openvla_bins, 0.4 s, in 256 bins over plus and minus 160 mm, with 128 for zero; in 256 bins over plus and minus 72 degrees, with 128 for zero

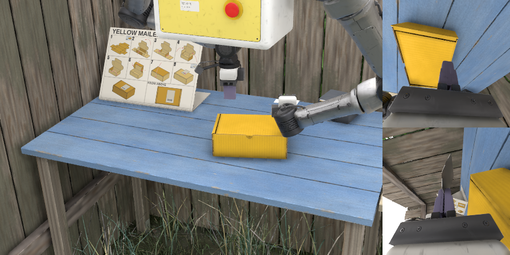R 305 -77 1773, 11 -34 93, 4 94 34, 0. L 129 -108 1830, 5 90 44, 17 -44 88, 0. Base. Camera 871, -5 -90 -44

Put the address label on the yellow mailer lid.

70 153 99 127 115 122 0 128 128 128 128 128 128 0 128 128 128
